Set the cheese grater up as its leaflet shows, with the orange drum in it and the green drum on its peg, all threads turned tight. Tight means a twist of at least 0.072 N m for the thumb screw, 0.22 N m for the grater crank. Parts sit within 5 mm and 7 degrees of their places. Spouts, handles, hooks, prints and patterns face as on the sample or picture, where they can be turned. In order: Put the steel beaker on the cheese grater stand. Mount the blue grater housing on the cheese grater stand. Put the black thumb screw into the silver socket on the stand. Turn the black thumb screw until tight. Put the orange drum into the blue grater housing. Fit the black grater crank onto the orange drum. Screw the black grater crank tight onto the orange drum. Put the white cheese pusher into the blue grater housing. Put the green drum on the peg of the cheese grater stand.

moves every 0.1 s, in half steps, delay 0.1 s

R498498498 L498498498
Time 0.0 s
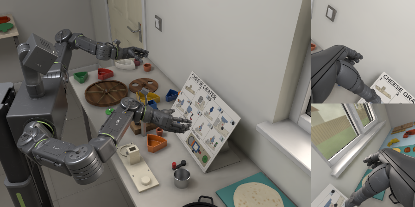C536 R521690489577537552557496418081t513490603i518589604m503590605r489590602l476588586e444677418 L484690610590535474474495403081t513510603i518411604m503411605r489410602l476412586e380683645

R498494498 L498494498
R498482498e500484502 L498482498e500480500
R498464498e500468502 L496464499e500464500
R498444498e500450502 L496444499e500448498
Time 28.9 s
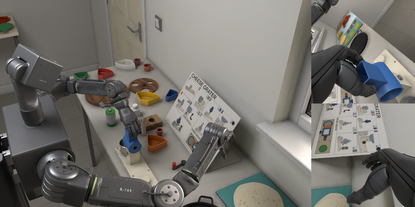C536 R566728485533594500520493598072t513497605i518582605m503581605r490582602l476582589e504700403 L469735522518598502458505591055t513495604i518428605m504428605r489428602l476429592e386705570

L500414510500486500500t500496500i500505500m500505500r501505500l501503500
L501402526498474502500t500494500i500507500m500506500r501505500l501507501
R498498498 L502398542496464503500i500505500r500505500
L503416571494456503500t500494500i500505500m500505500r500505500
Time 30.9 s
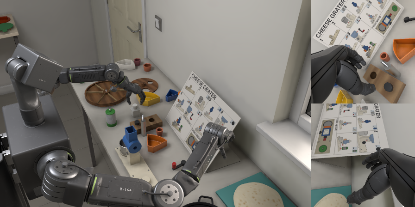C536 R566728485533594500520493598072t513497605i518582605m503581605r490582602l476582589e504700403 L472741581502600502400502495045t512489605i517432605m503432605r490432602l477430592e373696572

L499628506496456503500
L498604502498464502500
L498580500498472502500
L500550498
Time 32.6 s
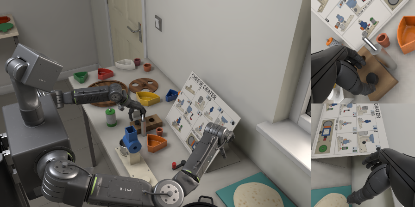C536 R566728485533594500520493598072t513497605i518582605m503581605r490582602l476582589e504700403 L472765583500600500405500468045t512489605i517432605m503432605r490432602l477430592e376719562

L498498498e541592421
L498500498e540574432
Le530548454
L498500498
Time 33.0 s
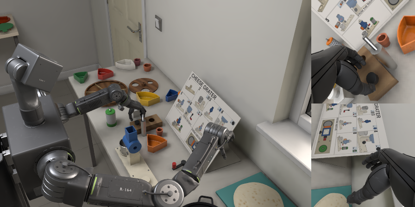C536 R566728485533594500520493598072t513497605i518582605m503581605r490582602l476582589e504700403 L472765583500600499405500468045t512489605i517432605m503432605r490432602l477430592e381733551

hold
hold
hold
L498512498502498500500
L500526498
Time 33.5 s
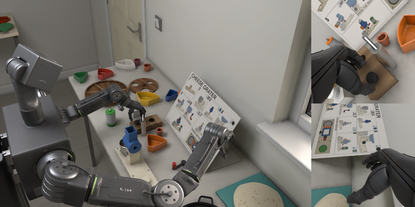C536 R566728485533594500520493598072t513497605i518582605m503581605r490582602l476582589e504700403 L472765583500600500405500468045t512489605i517432605m503432605r490432602l477430592e382736548

L498536498
L498538498t500497500i500503500m500502500r500503500l500502500
L498528498t500495500i500505500m500505500r500505500l500504500
Lr500505500l500504500
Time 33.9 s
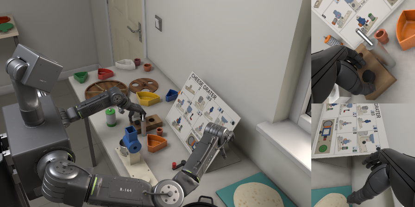C536 R566728485533594500520493598072t513497605i518582605m503581605r490582602l476582589e504700403 L472770583500600500406500467044t512489605i517433605m503432605r490432602l477431592e382737547

Lt500495500i500505500m500505500r500505500l500504500
Lt500495500i500504500m500504500r500505500l500504500
Lt500495500i500504500m500504500r500505500l500504500
Lt500495500i500504500m500504500r500505500l500504500
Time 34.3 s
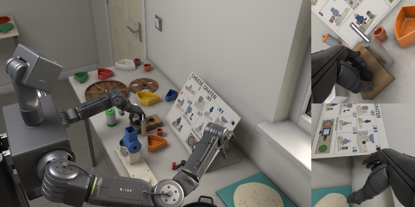C536 R566728485533594500520493598072t513497605i518582605m503581605r490582602l476582589e504700403 L472772583500600500406500467032t512483605i517439605m503438605r490439602l477436592e382738546

Lt500495500i500504500m500504500r500505500l500504500
Lt500495499i500504500m500504500r500505500l500504500
Lt500500499i500504500m500505500r500505500l500505500
Lt501495499i500502500m500501500r500502500l500505500
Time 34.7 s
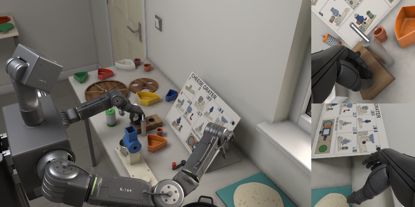C536 R566728485533594500520493598072t513497605i518582605m503581605r490582602l476582589e504700403 L472772583500600500406500467024t512479605i517443605m503442605r490445602l477441592e382738546

Lt501486496i500505498m500502499
Lt502476493i500508497m501503498
Li500510497m501505498
Li499512497m501508497r500501500
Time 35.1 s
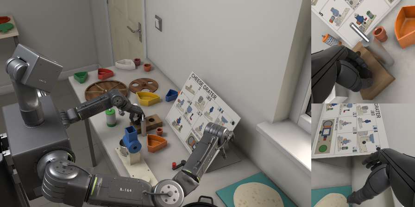C536 R566728485533594500520493598072t513497605i518582605m503581605r490582602l476582589e504700403 L472772583500600500406500467021t513476604i518443605m503442605r490447602l477446592e382738546

L500496498t501487496i499509498m500507498
L500480498
L497462496m500506498
L486450488505502495500
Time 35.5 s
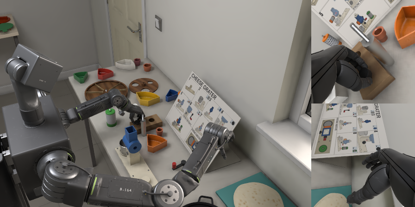C536 R566728485533594500520493598072t513497605i518582605m503581605r490582602l476582589e504700403 L472771583500600500406500467021t513476604i518443605m503442605r490448602l477446592e382738546

L474450478510504488500
L455458465518506478500
L443462453523508471500t501485496
L431466443528510466500t501483495i500510497m501507498
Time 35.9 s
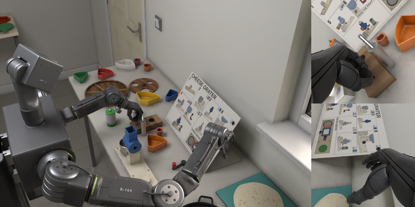C536 R566728485533594500520493598072t513497605i518582605m503581605r490582602l476582589e504700403 L469764581505600505405507469021t513476604i518443605m503442605r490448602l477446592e376737546

L426466438530512464500t502481494i500511497
L423468435532512462500t502480493i499512496m501508497
L423470433532512462500t502479493i499513496m500509497r500501500l500502500
L424476430532512462500
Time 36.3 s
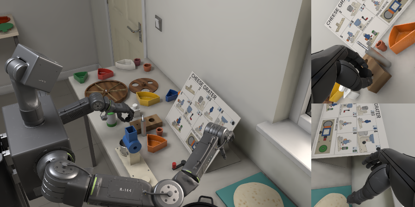C536 R566728485533594500520493598072t513497605i518582605m503581605r490582602l476582589e504700403 L459759573524595520407529477021t513475604i518443605m504442605r490448602l477446592e357739537

L428482428532512462500
L433490423534514461500
L439496420533512459500
L448500414533512459500
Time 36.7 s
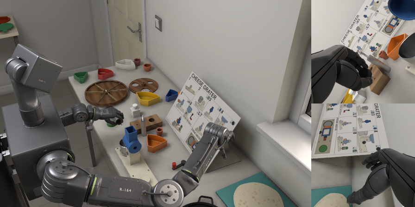C536 R566728485533594500520493598072t513497605i518582605m503581605r490582602l476582589e504700404 L449755562545583533414550490020t513475604i518444605m503442605r490449602l477448592e339736522

L459502410531512460500
L475506405533512459500
L486510403533512459500
L499516403533512459500
